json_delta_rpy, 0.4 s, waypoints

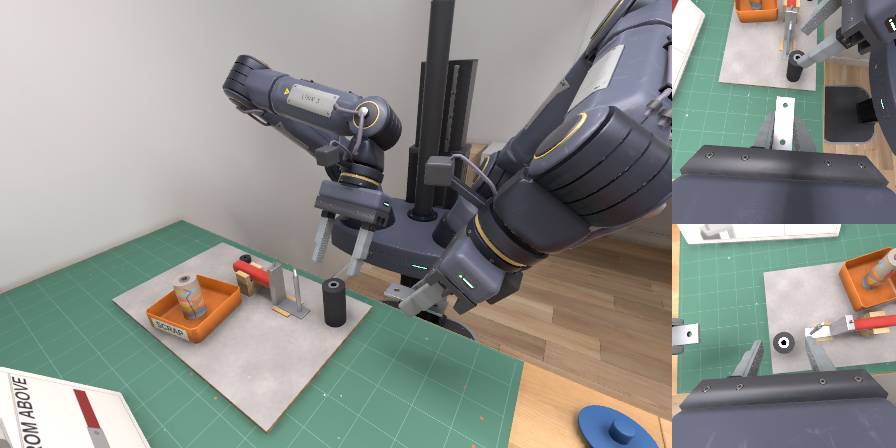R 472 1 123, 52 -6 -85, -11 -99 0, 60. L 514 144 138, -4 -57 -82, -100 7 0, 25. Base. Camera 814 218 396, -76 -47 -45, -51 86 -4

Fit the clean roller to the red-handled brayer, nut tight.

{"right": {"position": {"x": 12.7, "y": -0.7, "z": -51.9}}, "left": {"position": {"x": 0.0, "y": 0.1, "z": 0.1}, "rotation": {"roll": 0.1, "pitch": 0.0, "yaw": 0.0}, "grip": 0.00}, "base": {"forward": 0.2, "left": 0.1, "turn_left": 0.0}}
